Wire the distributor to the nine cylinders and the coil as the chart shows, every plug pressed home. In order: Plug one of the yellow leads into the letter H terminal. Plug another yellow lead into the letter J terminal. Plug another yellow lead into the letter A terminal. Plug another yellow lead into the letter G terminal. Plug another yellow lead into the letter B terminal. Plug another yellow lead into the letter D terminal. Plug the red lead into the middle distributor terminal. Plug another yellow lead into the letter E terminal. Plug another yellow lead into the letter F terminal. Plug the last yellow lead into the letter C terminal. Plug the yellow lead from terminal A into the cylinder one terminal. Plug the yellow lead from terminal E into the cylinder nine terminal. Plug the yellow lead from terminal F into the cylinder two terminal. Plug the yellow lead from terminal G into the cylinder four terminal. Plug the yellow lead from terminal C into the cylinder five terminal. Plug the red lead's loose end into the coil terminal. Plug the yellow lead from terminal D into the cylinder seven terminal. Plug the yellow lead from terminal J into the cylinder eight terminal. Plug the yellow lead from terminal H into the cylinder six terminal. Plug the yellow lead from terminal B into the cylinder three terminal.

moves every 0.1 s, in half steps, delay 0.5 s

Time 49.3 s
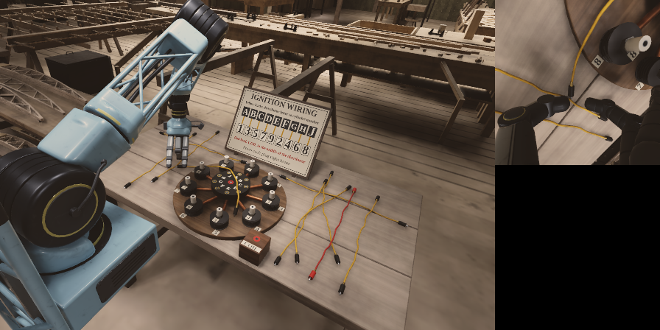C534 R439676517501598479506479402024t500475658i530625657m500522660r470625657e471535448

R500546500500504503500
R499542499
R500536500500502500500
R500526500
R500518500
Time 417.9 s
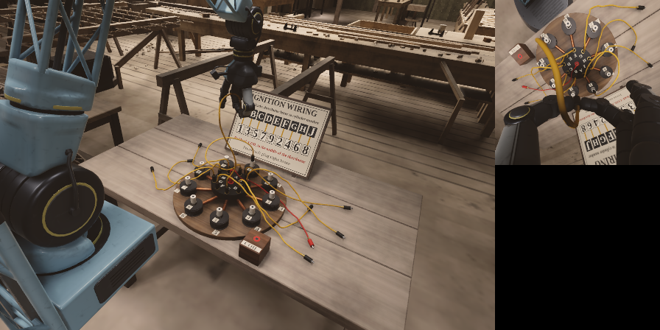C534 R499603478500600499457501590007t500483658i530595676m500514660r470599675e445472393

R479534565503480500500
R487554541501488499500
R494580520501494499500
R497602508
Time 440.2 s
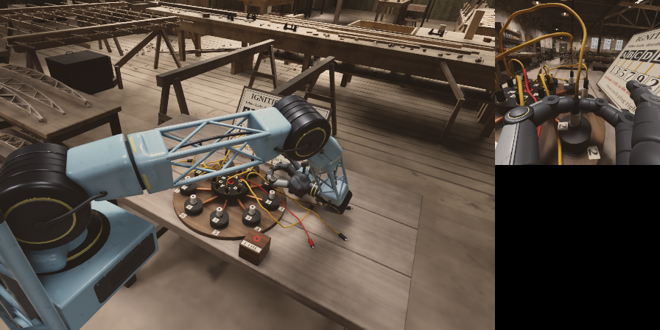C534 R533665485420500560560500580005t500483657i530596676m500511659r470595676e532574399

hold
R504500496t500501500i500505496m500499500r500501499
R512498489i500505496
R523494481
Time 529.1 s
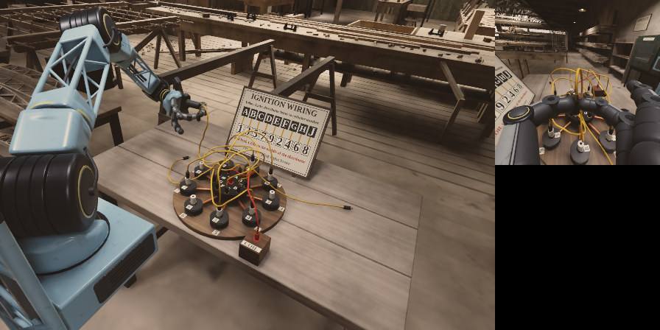C534 R461625507575508435435499424005t500483657i530595676m500511659r470594676e396547462

R504556490
R504544493
R503532497
R501518499
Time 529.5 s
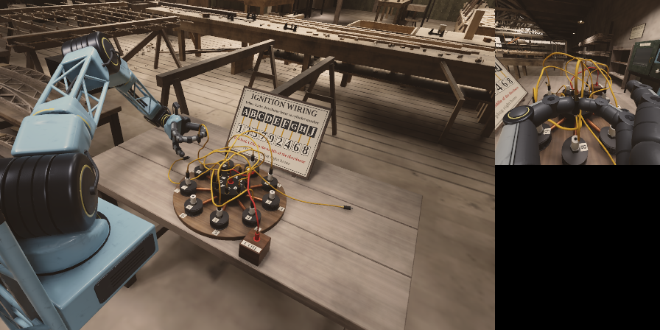C534 R462642501576500435435500424005t500483657i530595676m500511659r470594676e393562465

R501508499
R501504499
hold
hold
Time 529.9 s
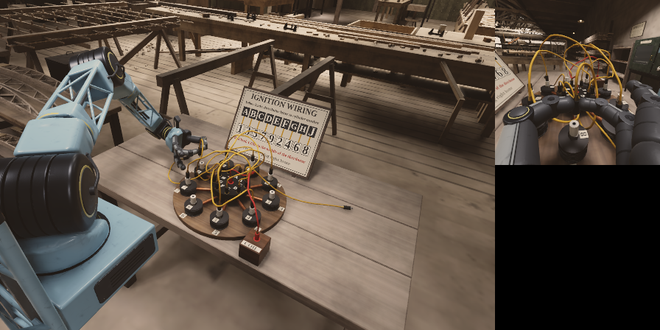C534 R462656499576499435435500424005t500483657i530595676m500511659r470594676e394571467

hold
R504504499
R509508494
R509510494
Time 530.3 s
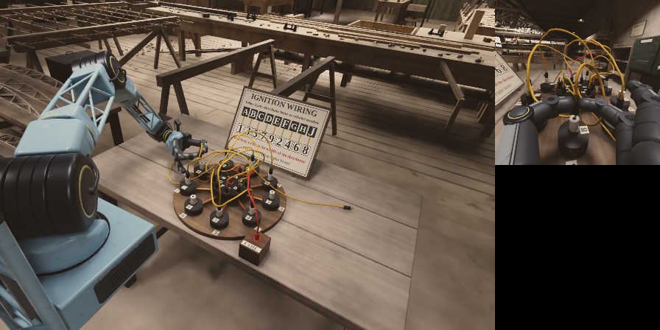C534 R462659498576500435435500424005t500483657i530595676m500511659r470594676e394573467

R506508497
R503508500
R500508500
R500508500t500516490i500499501m500476485
R500510500
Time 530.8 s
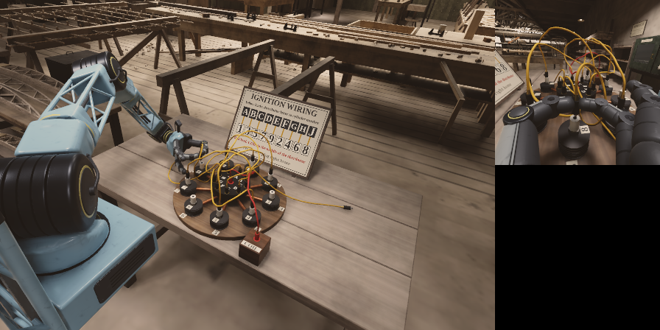C534 R463661498576500435435500424005t500483657i530595676m500511659r470594676e395574467

R500514500
R500516500
R501516499
R501514499
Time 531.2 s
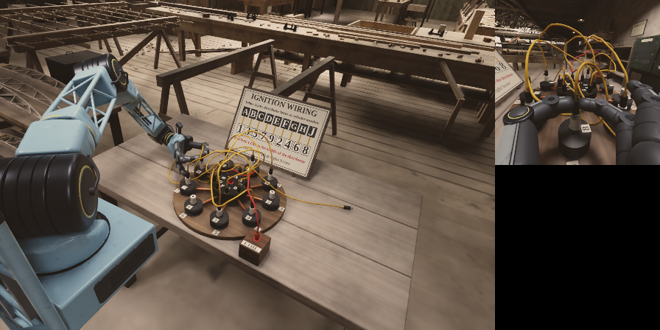C534 R464662498576500435435500424005t500483657i530595676m500511659r470594676e395575468

hold
hold
hold
R500504500
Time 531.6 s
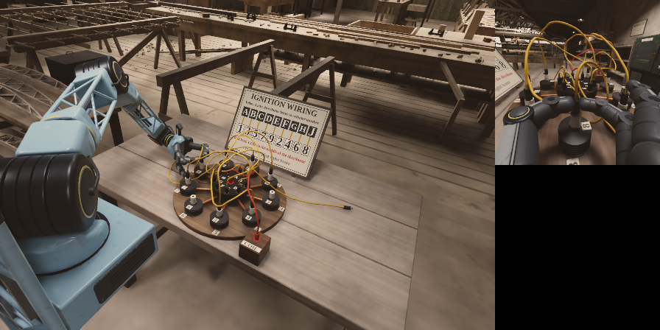C534 R464664498576500435435500424005t500483657i530594676m500511659r470594676e395577468

R501500499
R501498499
hold
hold
hold
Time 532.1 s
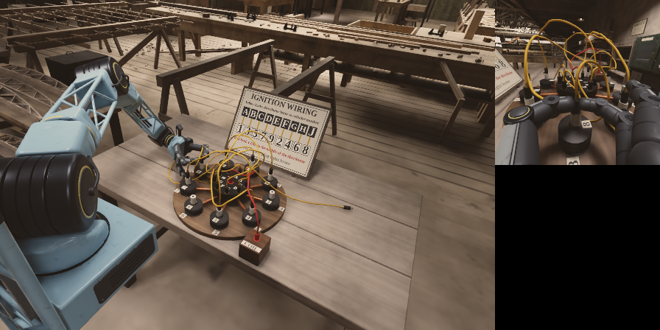C534 R464665498576500435435500424005t500483657i530594677m500512660r470594676e395578468

Rt500512493m500481489
Rt500504498m500493497
Rt500499500m500499500
Rm500501500
R501500499t500499500
hold
Rt500497500i500502499m500503500r500502499
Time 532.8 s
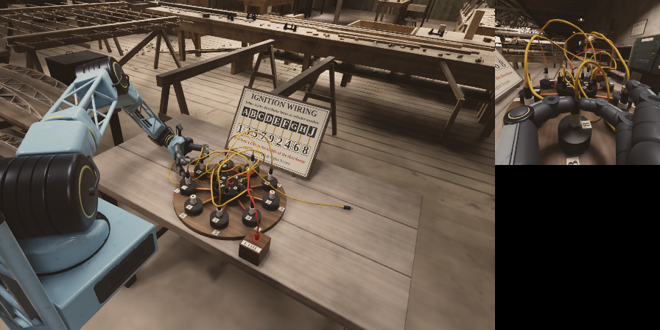C534 R464665498576500435435500424005t500483657i530594677m500512660r470594676e395577468

Rt500493501i500511494m500508500r500511495
Rt500490501i500517491m500511499r500517491
Rt500494501i500517490m500507500r500521488
Rt500498500i500516489m500503500r500518488
Rt500502500i500514489r500513490
R499500501i500511492r500508493
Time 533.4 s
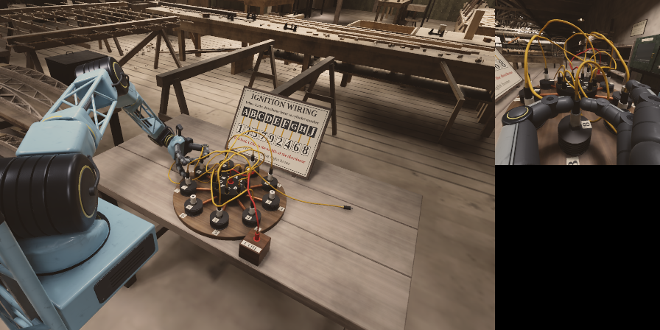C534 R464665498576500435435500424010t500481657i530594676m500514660r470594676e395577468

R493498507i500507495
R484496512
R471492522i500501499r500502499
R461488532
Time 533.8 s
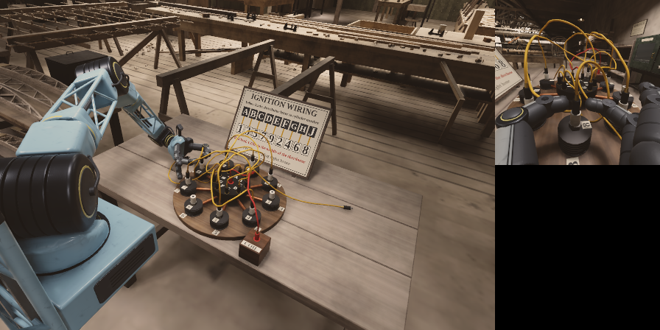C534 R464665498576500435435500424026t500474658i530613666m500523660r470616664e395577468

R451482542
R447478546
R455478537500500500500i500502498
R471478528503500503500
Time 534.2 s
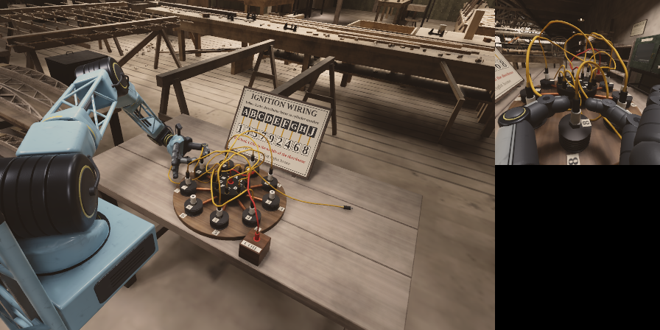C534 R462664499576500435435500424024t500476658i530624657m500523660r470624658e395578468

R483478519508500511500
R487482515514500520500i500503497
R490486513521502527500
R491488514525504532500
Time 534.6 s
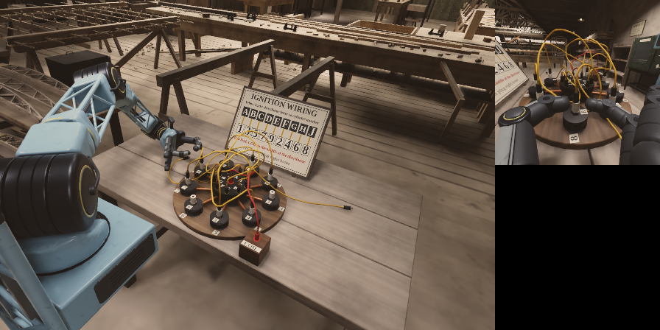C534 R453661508576500435435500424024t500476658i530623659m500523660r470625657e393582467

R491488514529514533500
R493490513529526533500
R497492511531536532500
R498492510529542527500
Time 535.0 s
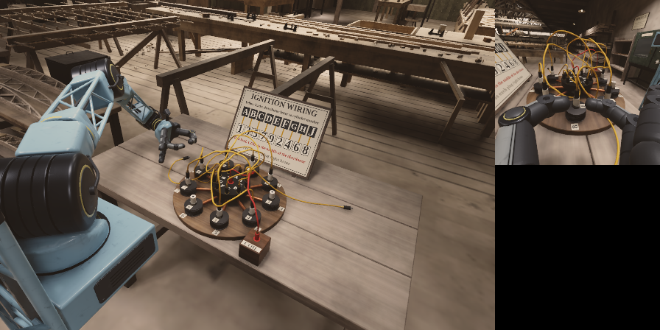C534 R448657513575510435435499424024t500476658i530623659m500523660r470625657e392577467

R498494510529546525500
R498496510529550522500e567466497
R500496508528552517500
R500496508529554513500
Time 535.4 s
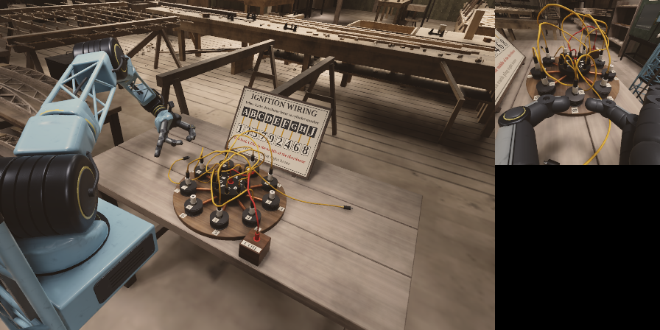C534 R445656515563539433428498431024t500476658i530622659m500523660r470625657e400562467

R501496507531556512500
R501496507531558509500
R498496507532560505500
R498496507532560502500
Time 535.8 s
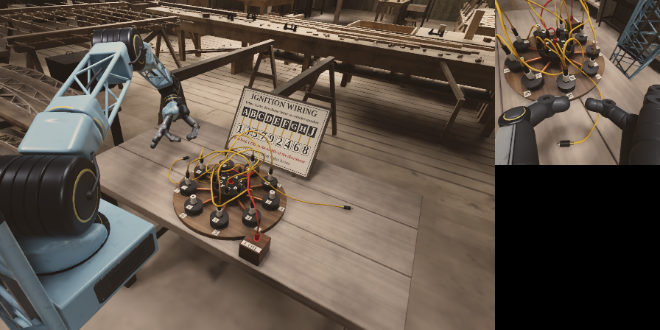C534 R444655518532562429410497457024t500476658i530622659m500523660r470625657e414554466

R500496506533560499500
R501498507531562495500e516420459
R501500507528564492500
R498500507528564489500
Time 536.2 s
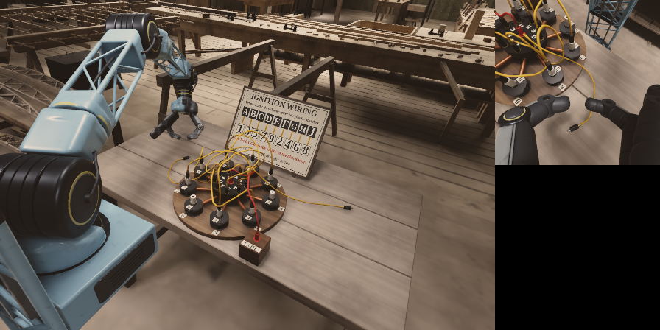C534 R443655519500578438400496494024t500476658i530622659m500523660r470625657e426543463

R501500507527564485500
R501500507524566482500e461438463
R500502506522566479500
R498504507517564478500
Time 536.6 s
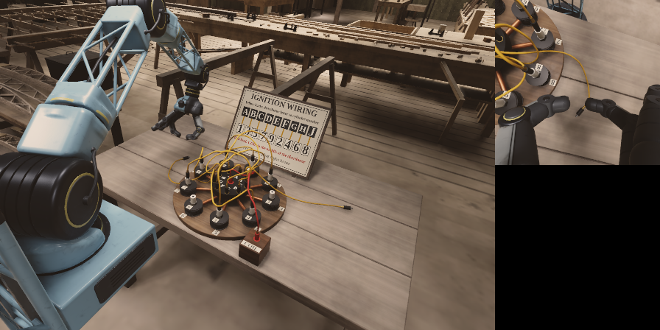C534 R442655522480590462407495537024t500476658i530622659m500523660r470625657e432526455

R500506508515562478500
R501514510512556478500
R500530511507536485500
R503548514502514493500e471534525
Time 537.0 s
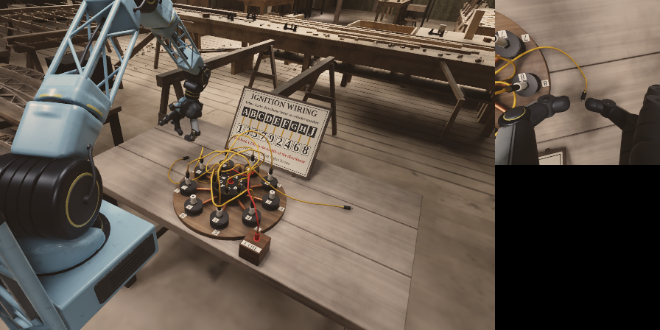C534 R442655524479597490434493575024t500476658i530622659m500523660r470625657e428513447

R508560511500504497500
R508560509
R504550504
R506542503
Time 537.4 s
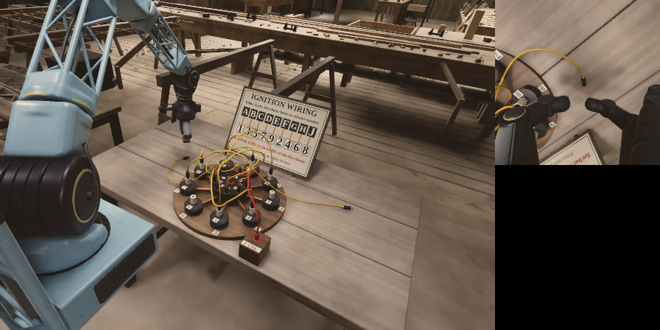C534 R442657527494600507473491596024t500476658i530622659m500523660r470625657e415508444

R504530501
R501520499
R500510500
R500506500
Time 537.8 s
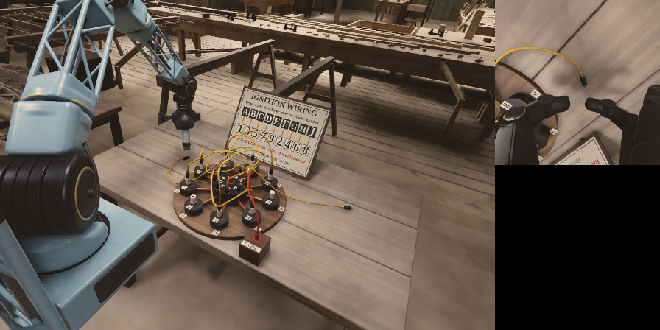C534 R443668529498600508479491597024t500476658i530622659m500523660r470625657e412515449

hold
hold
hold
R500506500500496500500
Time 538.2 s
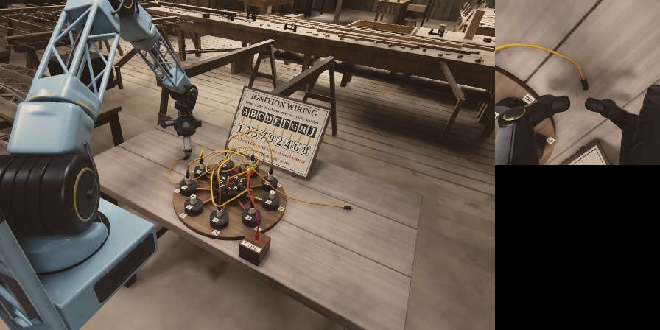C534 R444675530498600509479491597024t500476658i530622659m500523660r470625657e414520452

R497514503500492500500
R491520508500482500500
R484522512501472499500
R481524515501466499500
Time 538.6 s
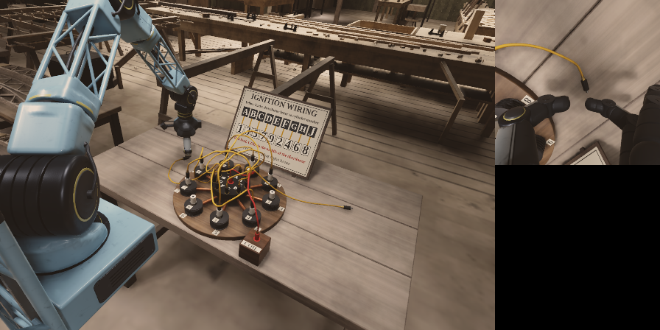C534 R444676530498600509479491597024t500476658i530622659m500523660r470625657e414520453

R481526515501466499500
R487526512500472500500
R490522510500482500500e501520510
R497524503
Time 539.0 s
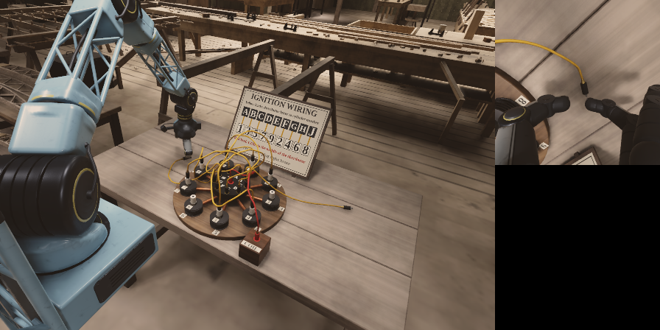C534 R442679531497600508469491595024t500476658i530622659m500523660r470625657e415522454

R497530500
R500528500
R500520500
R501510499
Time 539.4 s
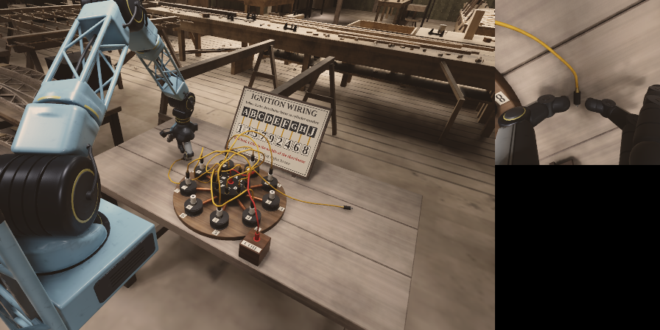C534 R439684534496600508450491586024t500476658i530622659m500523660r470625657e418527456

R500508500
hold
Rt500499502
Rt500500502i500502498m500499501
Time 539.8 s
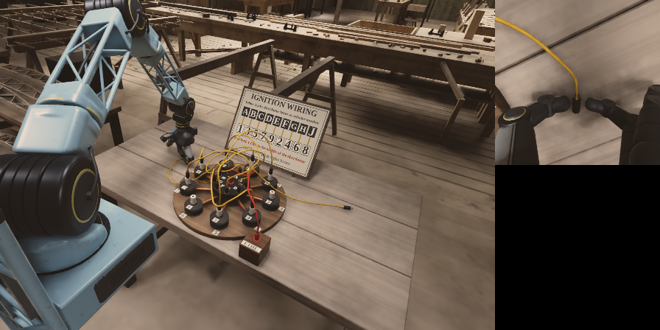C534 R439690534496600508448491585024t500476657i530622659m500523660r470625657e418531458

Rt500503501m500495500
hold
Rt500503501i500503497m500495500
Rt500502501m500495500
Rt500502501m500495500
Rt500502501m500495500
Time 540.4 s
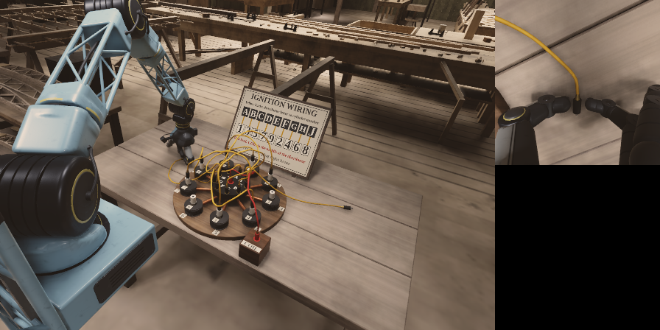C534 R439691534496600508448492585023t500476657i530622659m500523660r470625657e418532459

Rt500503501m500495500
Rt500501500m500496498r500499501
R499504499t500507497i500500499m500486492r500496503
R499502499t500512493i500497503m500477484r500493506
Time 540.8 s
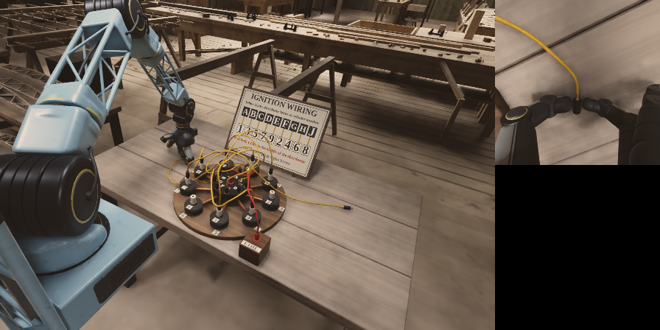C534 R439691534496600508448492585014t500479656i530621660m500517660r470625657e418532459

R499496499t500514492i500494505m500475483r500493506
R500488500t500516492i500493505m500475483r500492506
R500474500t500517491i500493505m500476484r500492506
R500458497i500494504r500492506
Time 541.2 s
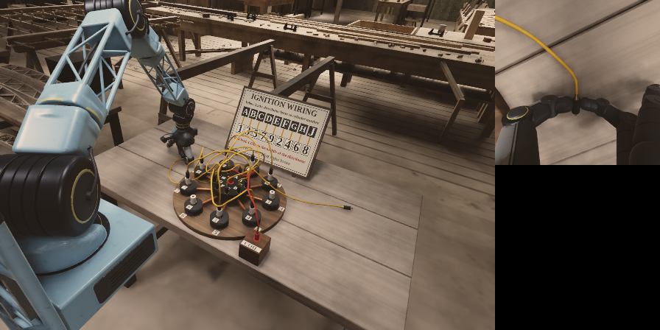C534 R439691534496600508448491585009t500481657i530621660m500514661r470625657e418532459

R497442494i500494504r500492505
R497430491500498500500i500494504m500475484r500492505
R496422487500494500500e488444467
R495414483500490500500i500496502r500493504
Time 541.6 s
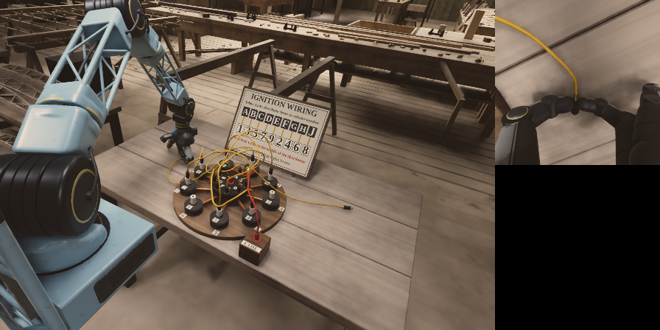C534 R439690534496600508448491585006t500481656i530615665m500511659r470617663e418531458

R491406470499480499500
R491400459497470500500
R491398453499458501500i500497502r500496502
R490402452497452500500i500496502e517426437
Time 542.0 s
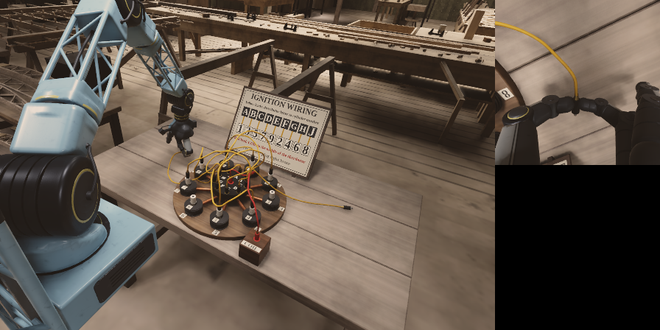C534 R438678533496600508447491584006t500482657i530607671m500511659r470607670e417522454

R488406453491446503500e517440442
R489412455486444505500e523456455
R496420459480444508500i500498500r500498501e526472469
R502428459476444507500e520486483
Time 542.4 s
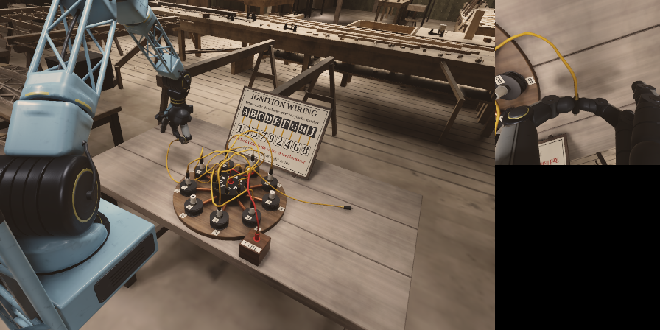C534 R436659527495600508436491576006t500482657i530603673m500511659r470601674e417507443

R505434462472444505500i500497501e516498496
R509438461467444504500e510506507
R515442461465446501500
R516446462463448497500
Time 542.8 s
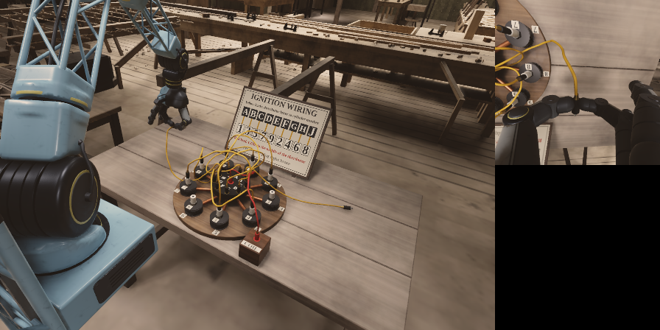C534 R434638517491600502412491546006t500482657i530599675m500511659r470598675e421493431

R515448463463448494500
R515448463463448491500
R515450463463450485500
R515450463465452481500
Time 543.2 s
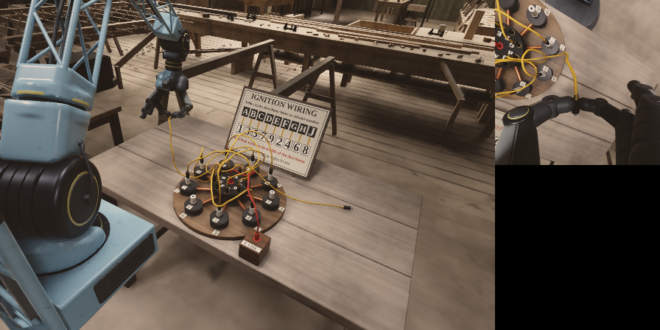C534 R435624508491597480401493508005t500482657i530596675m500511659r470597676e424490428

R513452465466452480500
R513452465469454477500
R515454463469454474500e451492489
R515456463472456471500
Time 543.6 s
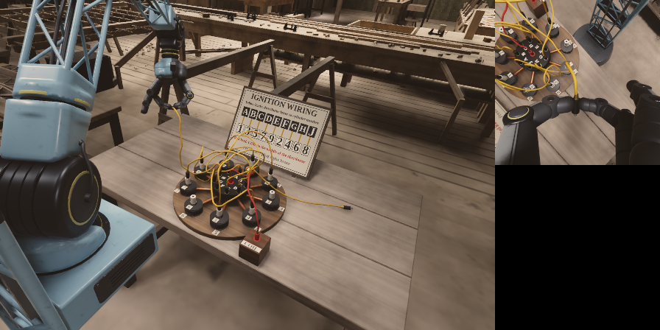C534 R438612499507589456404493472005t500482657i530595676m500511659r470597676e423492429

R513464462476456470500t500516490i500499500m500476485
R516470456478458468500
R519478451479460467500
R519488448482460467500
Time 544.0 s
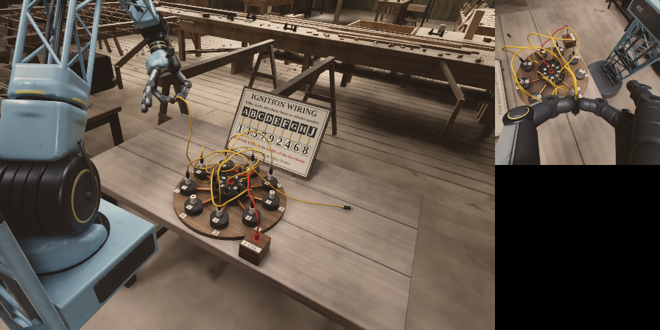C534 R442601491536575444419495442005t500483657i530595676m500511659r470597676e416491429

R521496444485460467500
R522500437486462466500
R525504431489464466500
R527508430492464466500
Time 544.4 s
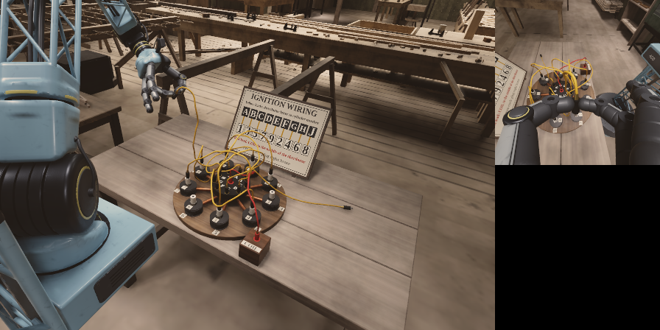C534 R446592483566555449441497420005t500483657i530594676m500511660r470597676e407487423

R525516431495466469500
R524528435498470472500
R519554445499476476500
R516578454500482480500
